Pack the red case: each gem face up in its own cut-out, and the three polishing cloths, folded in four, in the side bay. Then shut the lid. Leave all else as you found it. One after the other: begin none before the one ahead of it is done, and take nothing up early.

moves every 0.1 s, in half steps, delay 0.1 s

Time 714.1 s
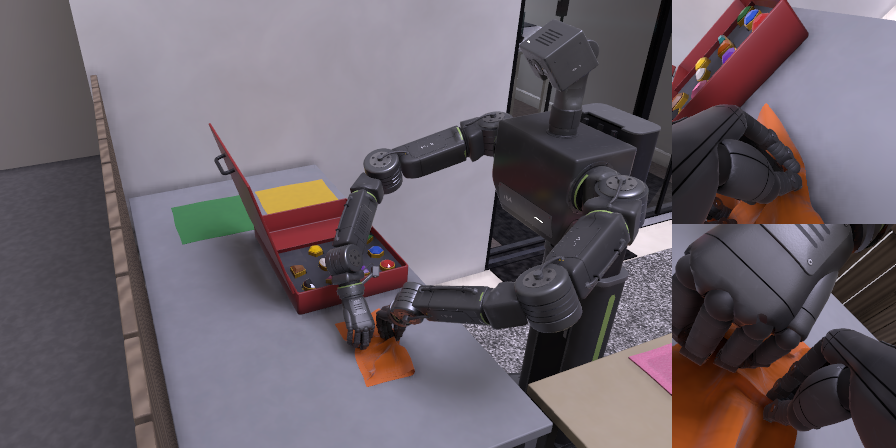C531 R513732503501600499533499405000t512530606i517541605m504544606r489538602l477540592e530661589 L533732509500600501532501405000t514462604i518455604m503459606r489461602l477460592e591657445

R501464502 L501464502
R501462502 L501462502
R503462500 L501462502
R503472500 L501472502
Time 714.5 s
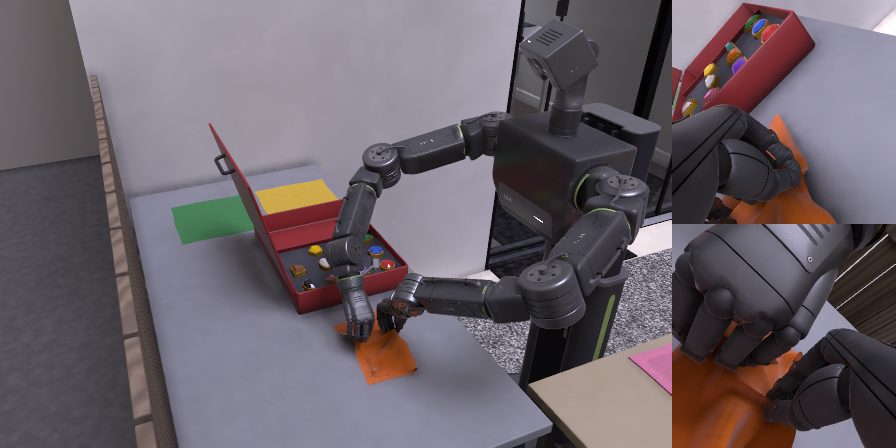C531 R513726503500600499532499405000t512530606i517541605m504544606r489538602l477540592e529658590 L533727509500600501532501405000t514461604i518454605m503459606r489461602l477460592e591654444

R503484500
hold
hold
hold
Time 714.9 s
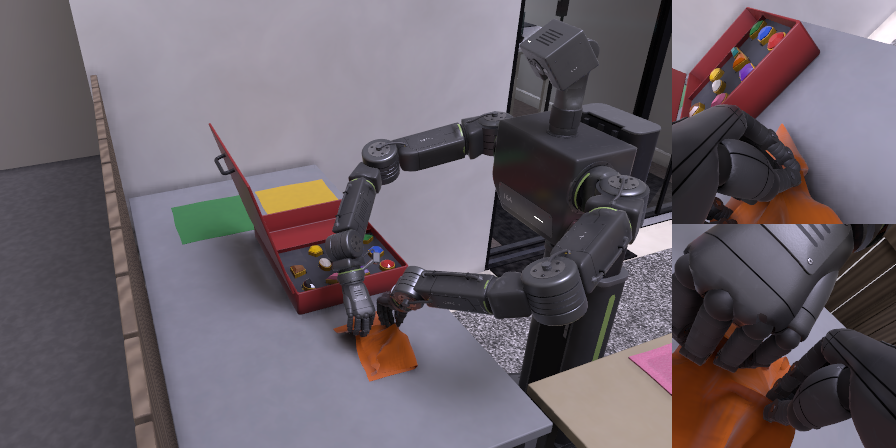C531 R513724503501600499532499405000t512530606i517541605m504544606r489538602l477540592e528657590 L533724510500600501532501405000t514461604i518454605m503459606r489461602l477460592e592652444

R501484502 L503484500e499484498
R501468502 L503468500e501472494
R501450502e494464509 L503450500
R501442502e494458509 L501442502
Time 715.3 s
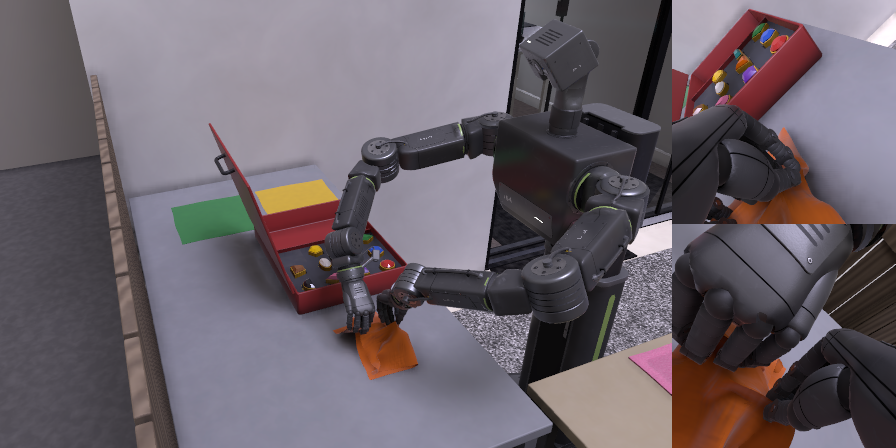C531 R513720503500600499532499405000t512530606i517541605m504544606r489538602l477540592e528655591 L533720509500600501532501405000t514461604i518453605m503459606r489461602l477460592e592649443

R501438502 L501438502
R503438500 L501438502
R502436499 L501438502
R502438499 L500438500
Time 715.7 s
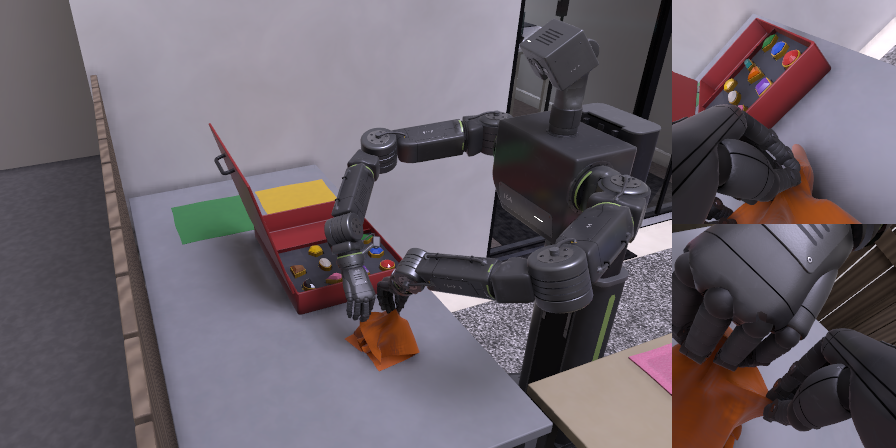C531 R513710503500600499532499405000t512530606i517541605m504544606r489538602l477540592e527648593 L533710509500600501532501405000t514461604i518454605m503459606r489461602l477460592e592644442

R503454500 L501454502
hold
hold
R501498502
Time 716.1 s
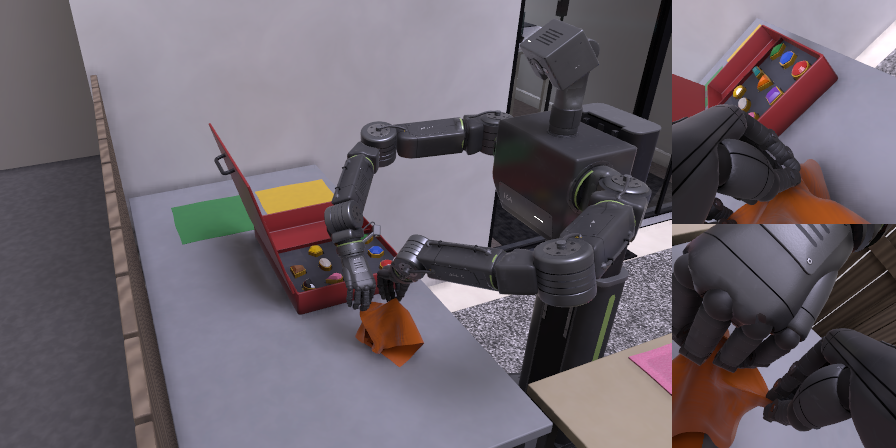C531 R513704503500600499532499405000t512530606i517541605m504544606r489538602l477540592e527645593 L533705510500600501532501405000t514461604i518453605m503459605r489461602l477460592e593641442

hold
hold
hold
hold
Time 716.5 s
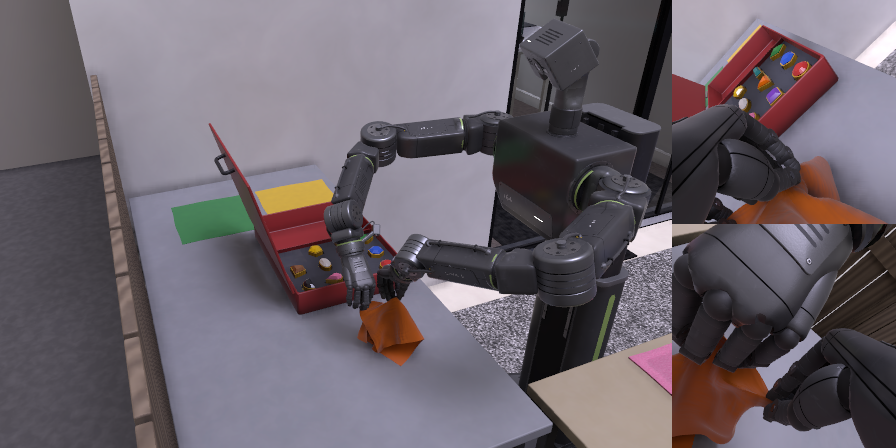C531 R513704503501600499532499405000t512530606i517541605m504544606r489538602l477540592e527645593 L533704510500600501532501405000t514461603i518453605m503460605r489461602l477460592e593641442

hold
hold
hold
hold
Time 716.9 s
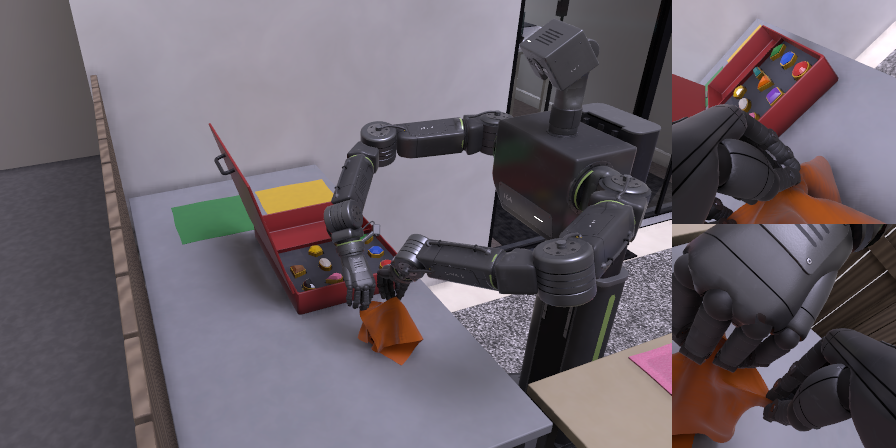C531 R513704503501600499532499405000t512530606i517541605m504544606r489538602l477540592e527645593 L533705510500600501532501405000t514460603i518453605m503460605r489461602l477460592e593641442

hold
hold
hold
hold
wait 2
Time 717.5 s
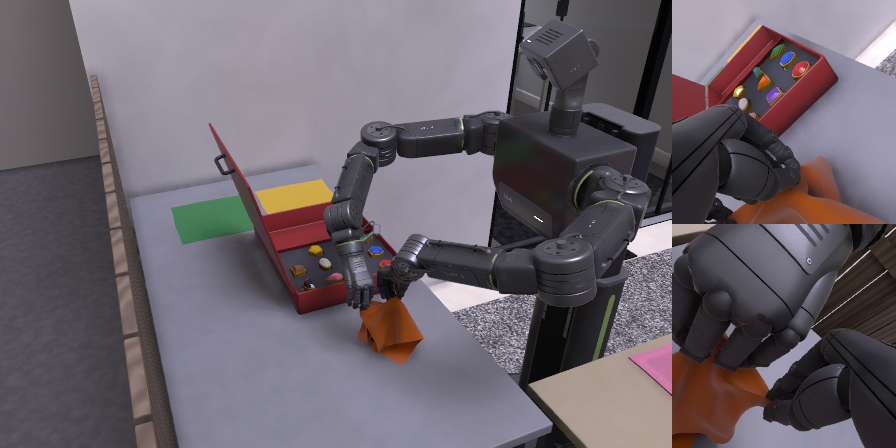C531 R513704503501600499532499405000t512530606i517541605m504544606r489538602l477540592e527645593 L533705510500600501532501405000t514460603i518453605m503460605r489461602l477460592e593641442

hold
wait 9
R508512504 L510512503
R518524507 L516524505
R524536509e499508506 L524536509
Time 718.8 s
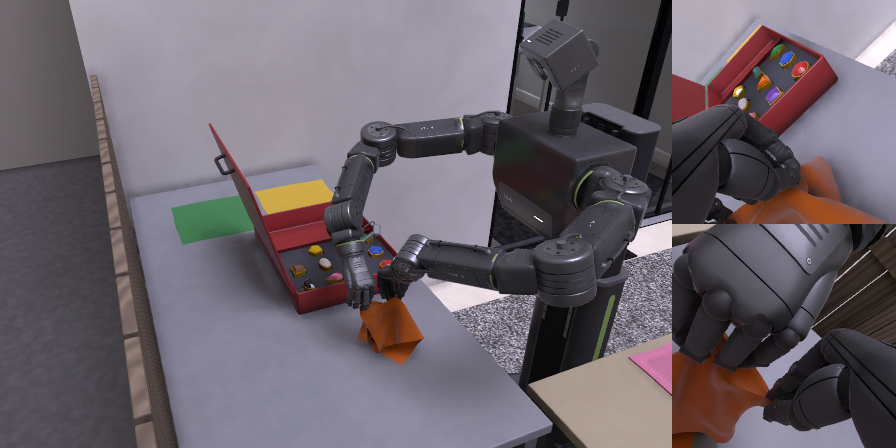C531 R514705504501600499532499405000t512530606i517541605m504544606r489538602l477540592e527646594 L533706510500600501532501405000t514460603i518453605m503460605r489461602l477460592e593641441

R528542511e500508510 L528542511
R531546512 L532546513
R532546513 L532546513
R532548513 L532546513
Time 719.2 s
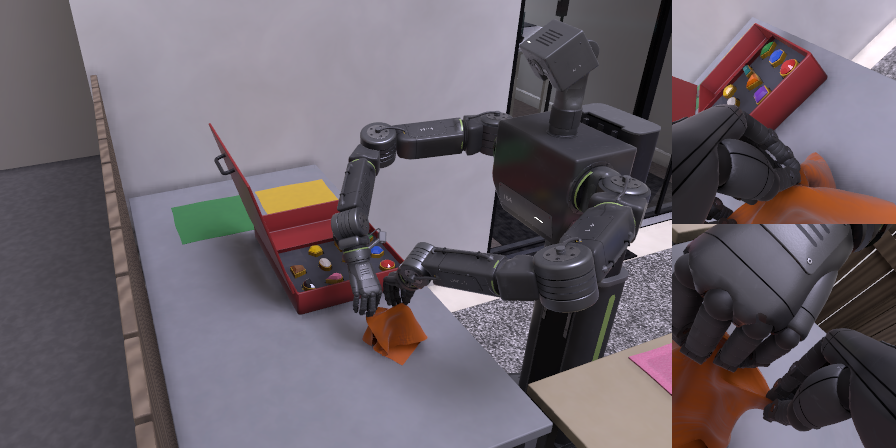C531 R518712505501600499532499405000t512530606i517541605m504544606r489538602l477540592e527648595 L538712511500600501532501405000t514460603i518453605m503460605r489461602l477460592e594644441

R529546513 L531548512
R529546513 L530548510e500510500
R528546511 L528548511e498510501
R527546510 L526546511
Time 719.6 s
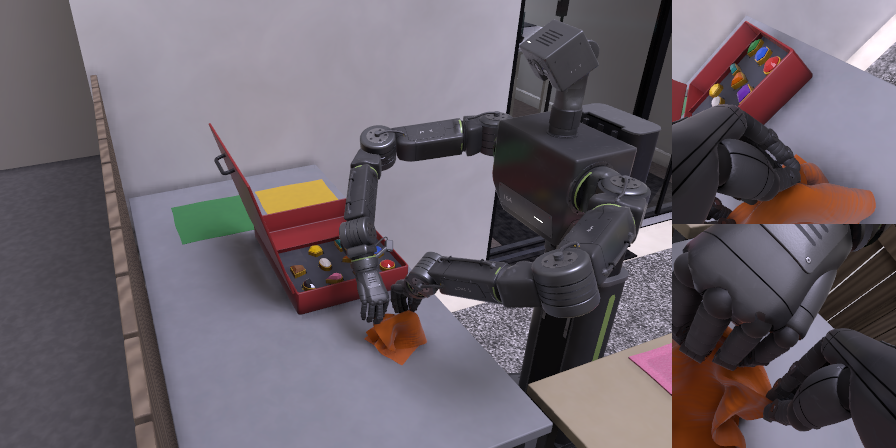C531 R523719507501600499532499405000t512530606i517541605m504544606r489538602l477540592e527651597 L542719513500600501532501405000t514460603i518453605m503460605r489461602l477460592e594646441

R522544509 L523544511
R516534505 L516534505
hold
hold
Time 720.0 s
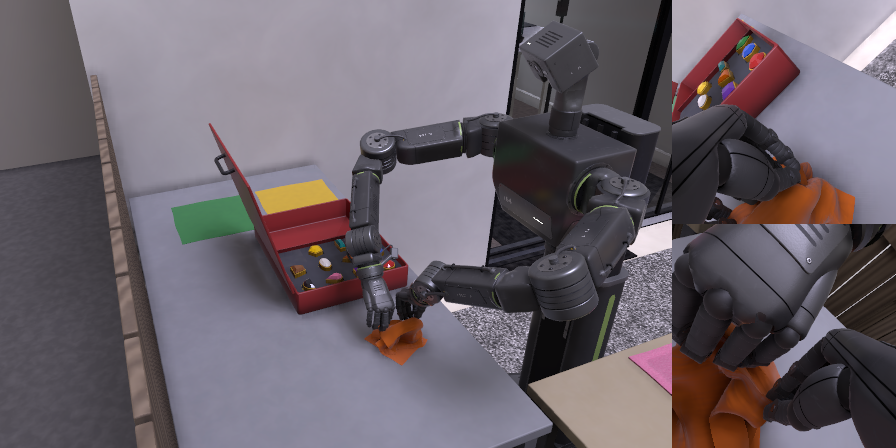C531 R525724508501600499532499405000t512530606i517541605m504544606r489538602l477540592e527653597 L545725514500600501532501405000t514460603i518453605m503460605r489461602l477460592e594648441

hold
R501502502
Re500492497
hold
hold
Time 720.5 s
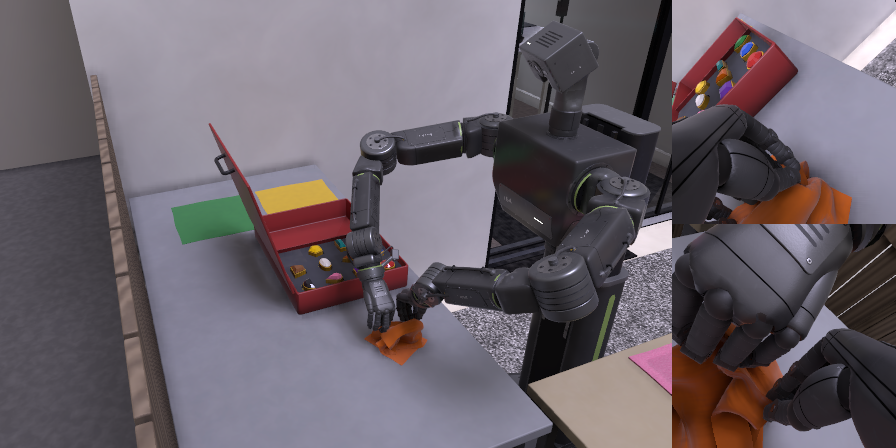C531 R525725508501600499532499405000t512530606i517541605m504544606r489538602l477540592e527653597 L545725514500600501532501405000t514460603i518453605m503460605r489461602l477460592e594648441

hold
hold
L501500502t499500499i499500499m500497500r499494501l499496500
Lt498514501i500491500m500485501r499486501l498485501
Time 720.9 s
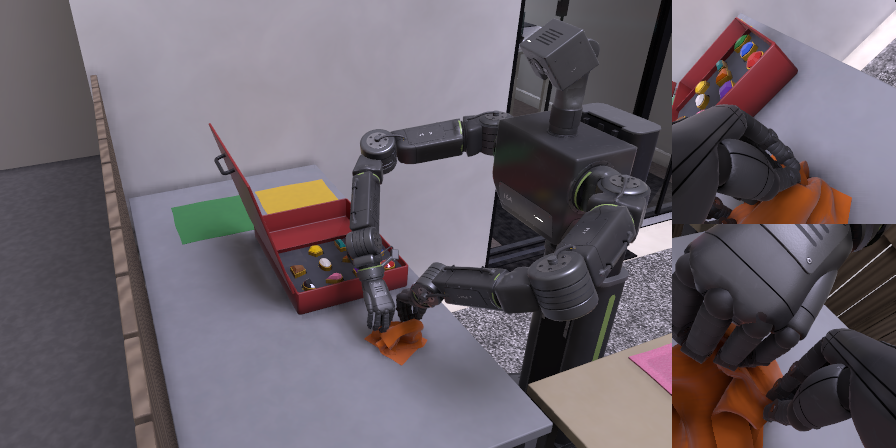C531 R525725508501600499532499405000t512530606i517541605m504544606r489538602l477540592e527653597 L545725514500600501532501405000t514460603i518452605m503460605r489460603l477459592e594648442

Lt498523501i500485500m500481501r500477500l499479501
Lt498523501m500480500r501485499l501481499
Lm500489499
Lt500505500r501495499l501495499
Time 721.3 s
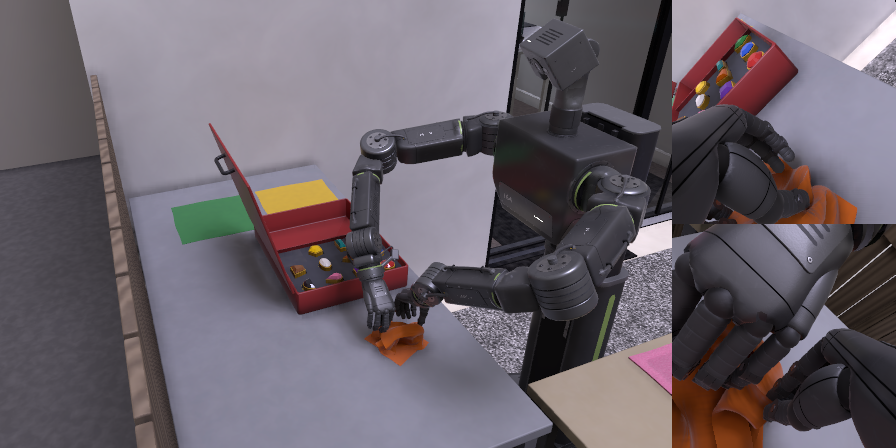C531 R525725508501600499532499405000t512530606i517541605m504544606r489538602l477540592e527653597 L545725514500600501532501405033t512483604i518438605m503438605r489440602l476437592e594648442

Lm500499500
Lr500497500
hold
L503498500
L506478495500498500500
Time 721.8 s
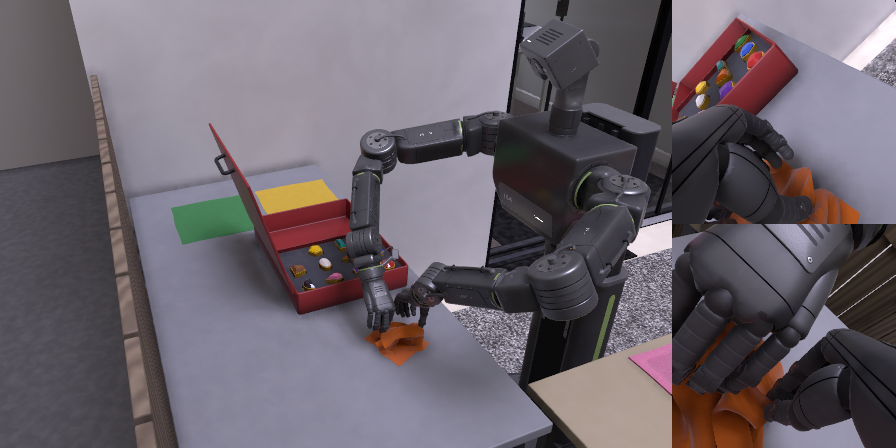C531 R525725508501600499532499405000t512530606i517541605m504544606r489538602l477540592e527652597 L545725514500600501532501405035t513484604i518437605m503437605r490436602l476435592e594648442

L510456490
L514444482
L518444474
L519456466
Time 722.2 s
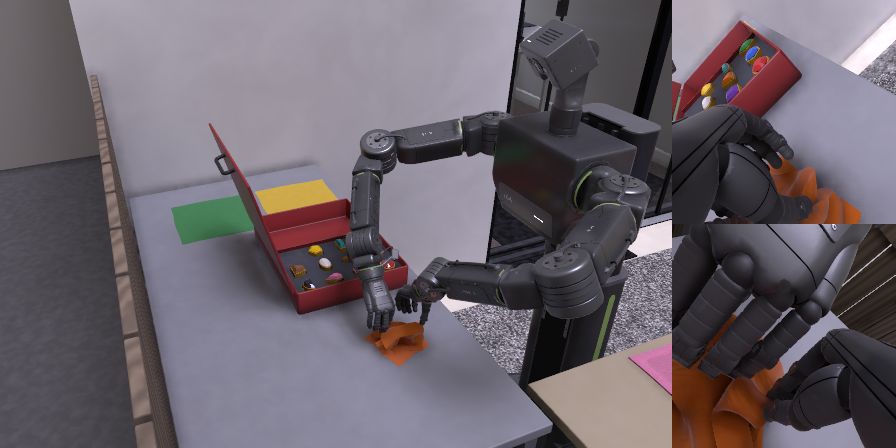C531 R525725508501600499532499405000t512530606i517541605m504544606r489538602l477540592e527653597 L546719512499600501533501405035t513484604i518437605m503437605r489436602l476435592e597644439

R502496499 L522470456499498498500
R496474495500502500500 L525480442499496498500
R490448490500504500500 L529486431500492497500
R485426483500506500500 L532488419502490499500
